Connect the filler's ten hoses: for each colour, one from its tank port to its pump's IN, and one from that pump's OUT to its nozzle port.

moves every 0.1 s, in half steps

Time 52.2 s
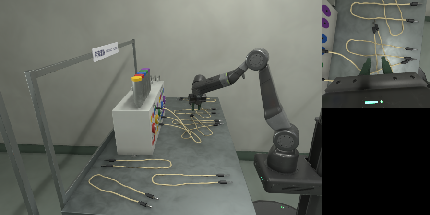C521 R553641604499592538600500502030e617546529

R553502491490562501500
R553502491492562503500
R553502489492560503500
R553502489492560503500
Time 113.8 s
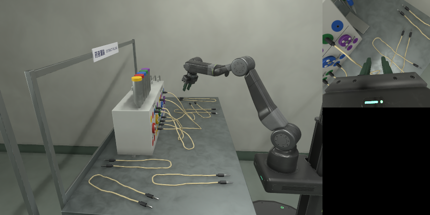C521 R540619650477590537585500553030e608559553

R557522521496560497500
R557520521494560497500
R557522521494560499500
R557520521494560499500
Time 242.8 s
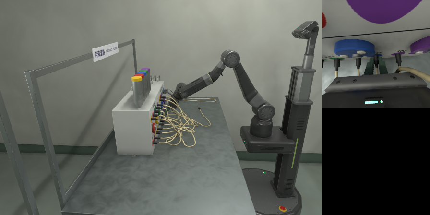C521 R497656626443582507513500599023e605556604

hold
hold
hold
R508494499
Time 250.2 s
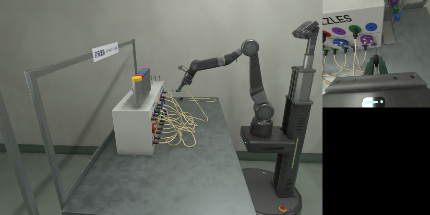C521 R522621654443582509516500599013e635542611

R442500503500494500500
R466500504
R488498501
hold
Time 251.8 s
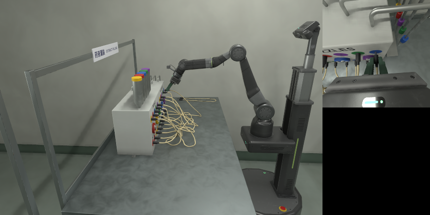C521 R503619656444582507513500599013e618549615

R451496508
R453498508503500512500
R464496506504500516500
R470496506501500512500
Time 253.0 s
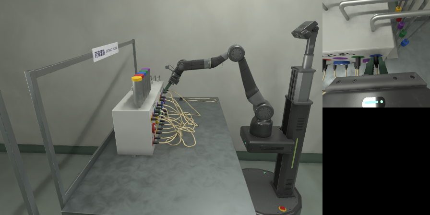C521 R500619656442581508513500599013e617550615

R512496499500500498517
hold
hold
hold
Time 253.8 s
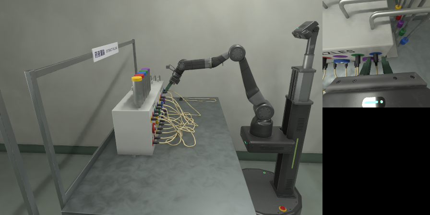C521 R502619656443582508513500599030e618549615

R528484497
R552474500
R575470507500502498500
R592478531500502496500
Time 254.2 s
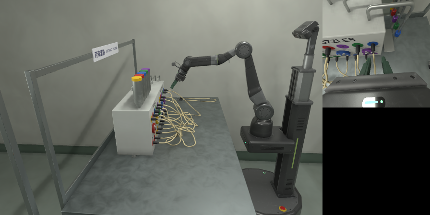C521 R515614657443582508514500599030e628545613

R596496559499502494500
R590512580497502494500
R581522589497502492500
R572530594499504492500
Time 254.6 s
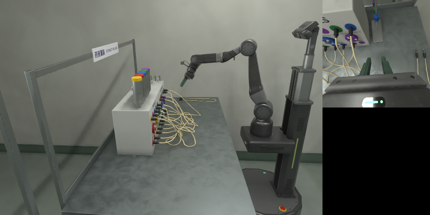C521 R534617676447585508516500599030e637542617

R564534597501504492500
R554536600499504492500
R543536606499504492500
R531538609499504492500
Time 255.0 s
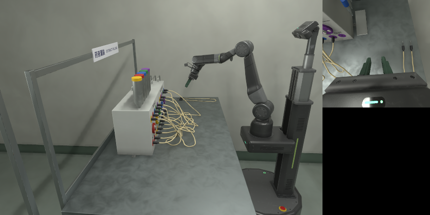C521 R545625699453588509518500598030e634545627

R519536612499504492500
R505536614499504492500
R495538613499504494500
R485538611501504494500
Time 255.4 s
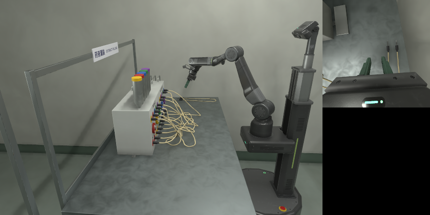C521 R545634725458590508521501598030e624555644

R477538610501504494500
R472542606499504494500
R476550600499504494500
R481560577500502496500
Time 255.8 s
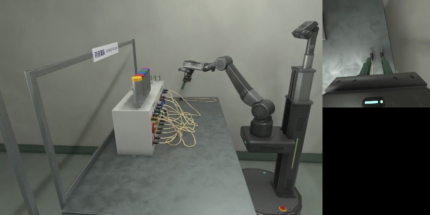C521 R539645748463593508523501597030e611574663

R488564552502502498500
R495550525
R499532506
R502512498
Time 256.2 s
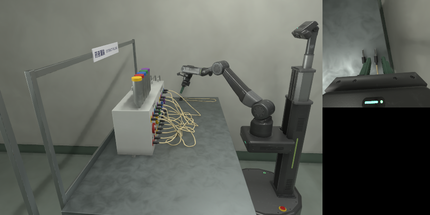C521 R538656753464593509524500597030e607584670

hold
hold
hold
R502504498501500506500
R502514498501500512500
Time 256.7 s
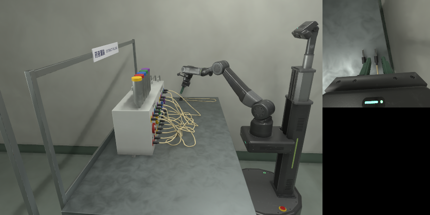C521 R538656753462592509524500597030e608583669

R504522498504500520500
R505530495507500527500
R507538495507502523500
R506538497504502516500
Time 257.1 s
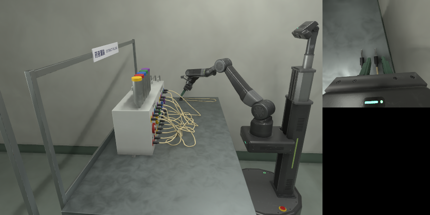C521 R539662753449585513524500597030e612579669

R502532498503500508500
R502522498
R502510498
hold
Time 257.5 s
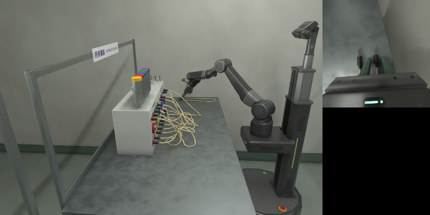C521 R539669753444582514525500597030e612580670

hold
R502498498500500500470
hold
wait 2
R502498500
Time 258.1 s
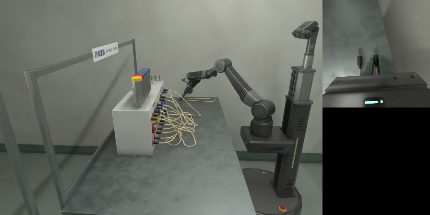C521 R539669753444582514525500597013e612580670

hold
R502492500
R502478498
R501452494
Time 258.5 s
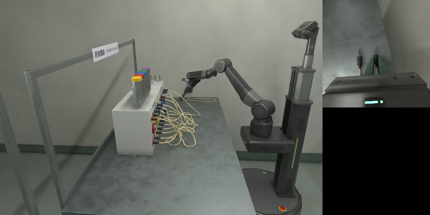C521 R539667753445582514525500597012e613579670

R503426488
R510414467
R520416433500498500500
R527432404500496500500
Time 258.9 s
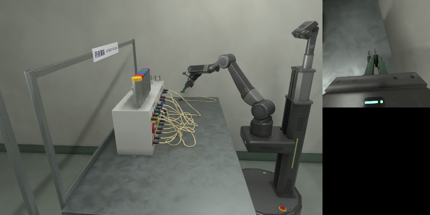C521 R540652748444582514525500597012e618568661

R531454388500496500500
R530472382500496500500
R528482378498496500500
R522488377498496498500
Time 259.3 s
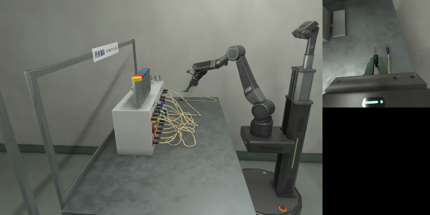C521 R547643719444582513522500598012e627553643

R511492376500494498500
R499496375500494500500
R489500374
R477504376500496500500
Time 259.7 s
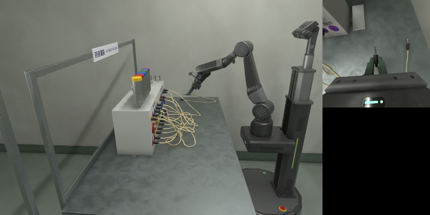C521 R548642692444582511519500598012e634545627

R466506379500494500500
R456510384
R447516390498496500500
R432524401
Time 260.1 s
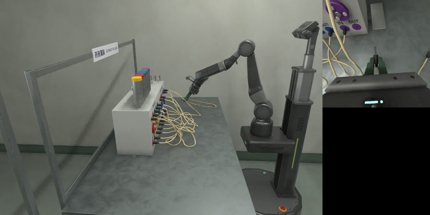C521 R538645666443582509515500599012e634543617

R420534417500496500500
R413540442
R416542474
R431536496
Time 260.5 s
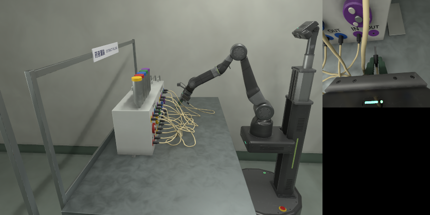C521 R519654653444582508514500599012e618549615

R456524503
R478510503
R494502501
R500500500
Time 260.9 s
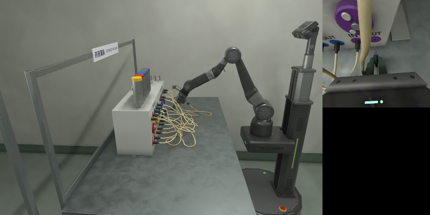C521 R513658654443582508513500599012e612553616

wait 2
R502498500
hold
R496492500
R490488503
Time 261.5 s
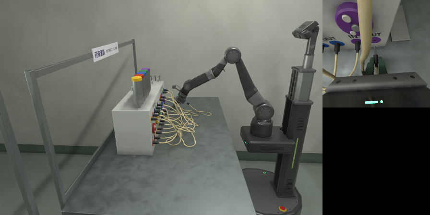C521 R512657654443582508513500599012e612553616

R484490504
R480492504
R480494502
R482494502
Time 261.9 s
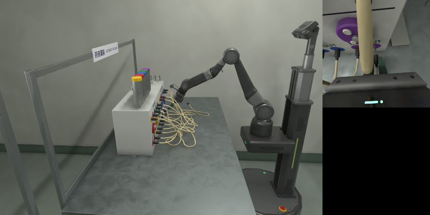C521 R508656655443582508513500599012e610554617

R478496503500500502500
R470496506
R468498506500502504500
R462498506501502508500
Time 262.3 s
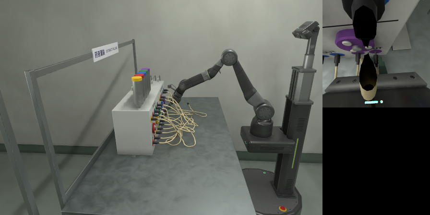C521 R503656655442581508513500599012e607556617

R459496507501500506500
R451494510
R461494509503502506500
R467494508503502510500
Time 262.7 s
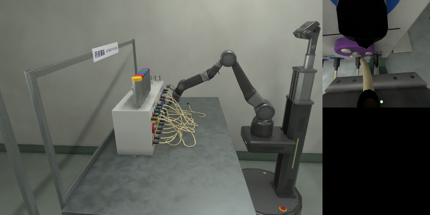C521 R500656655441580508514500599012e604558618

R467494508503500508500
R471494508500500502500
R488494503500500498500
R506496501502500496500
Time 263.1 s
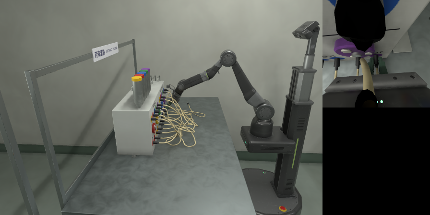C521 R500656655441581508513500599013e605558618

R510496501
hold
hold
R508496501499500494517
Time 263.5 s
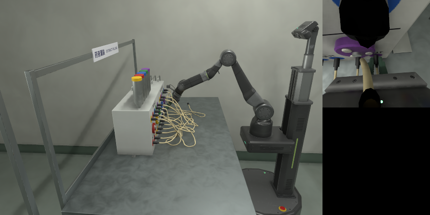C521 R500656655441580508513500599013e605557618

hold
hold
hold
hold
hold
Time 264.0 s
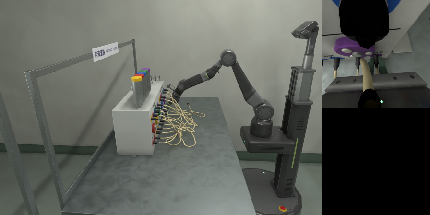C521 R501656656441581508513500599014e605557618

hold
hold
R500496498
R510490497
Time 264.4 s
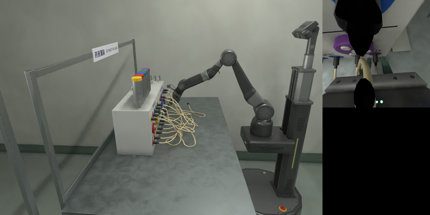C521 R502656656442581508513500599030e606557618

R524480497
R546462495
R566448492500502498500
R584442498500508496500
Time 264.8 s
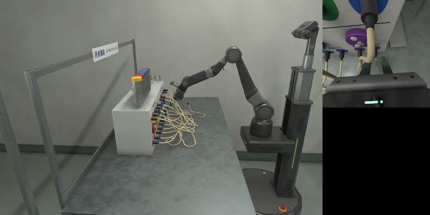C521 R510648655443581509514499599030e615551616

R594446509497516494500
R592458525497526492500
R583474540497534490500
R573490552497542488500
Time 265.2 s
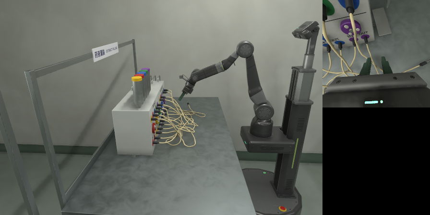C521 R530639660449584517532500595030e631544613

R567500558494546487500
R562506561492548487500
R558506564493548489500
R550506567493550489500
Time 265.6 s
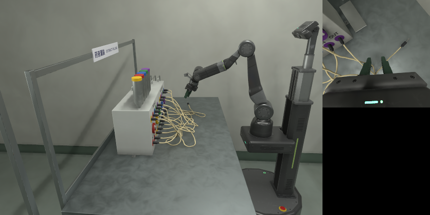C521 R544640674465590527563501578030e633543615

R542506569491552489500
R531506573491552491500
R519506574489552493500
R509506575487552493500
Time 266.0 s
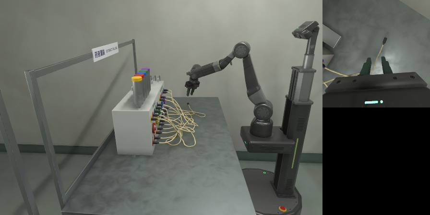C521 R550642690484594530589501547030e627547623

R503506576487552493500
R503512574487550495500
R502524568488548497500
R502542552492536499500
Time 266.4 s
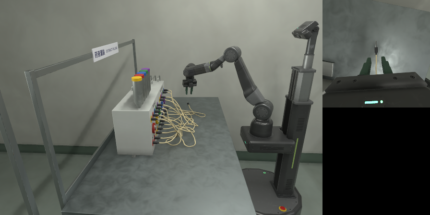C521 R551645707498597523600500509030e616555635

R502556534496524500500
R502546514498512500500
R500530502
R502514498
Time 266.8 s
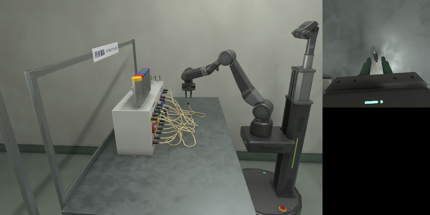C521 R551655711501598521600500498030e610560640

R502504498
hold
hold
R500502498510498501500
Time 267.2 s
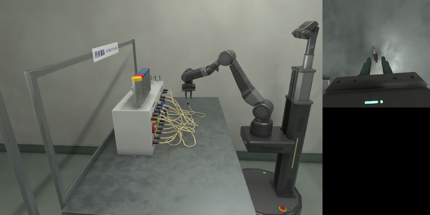C521 R551656711501598521600500498030e610561640

R500510498522494501500
R500520496536492500500
R500528496544490501500
R498534496541490503500
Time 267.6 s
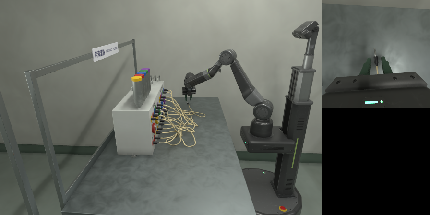C521 R550660711500592540600499502030e610559635

R497538494532492502500
R497536494518494502500
R500526496
R502512500
